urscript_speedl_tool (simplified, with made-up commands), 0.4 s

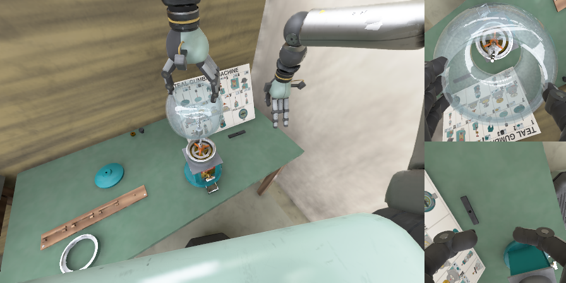R 250 461 518, 0 100 0, 15 1 -99, 35, tips 0 -28 129, 23 99 132, 0 26 131, -23 103 129. L -52 259 367, 1 100 -1, -99 1 11, 105, tips 0 61 145, 23 -58 147, 0 -62 147, -23 -57 147. Base. Camera 725, 0 80 60, 100 0 0

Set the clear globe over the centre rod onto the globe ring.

right: speedl(in_tool([0.000, 0.000, 0.000, 0.00, 0.00, 0.00]), a=5)
right: rq_move(183)
right: set_thumb([0.000, 0.000, 0.000])
right: set_index([0.000, 0.000, 0.000])
right: set_middle([0.000, 0.000, 0.000])
right: set_ring([0.000, 0.000, 0.000])
left: speedl(in_tool([-0.001, 0.002, 0.176, 0.00, 0.00, 0.00]), a=5)
left: rq_move(73)
left: set_thumb([0.000, 0.000, 0.000])
left: set_index([0.000, 0.000, 0.000])
left: set_middle([0.000, 0.000, 0.000])
left: set_ring([0.000, 0.000, 0.000])
set_base([0.000, 0.000, 0.000])
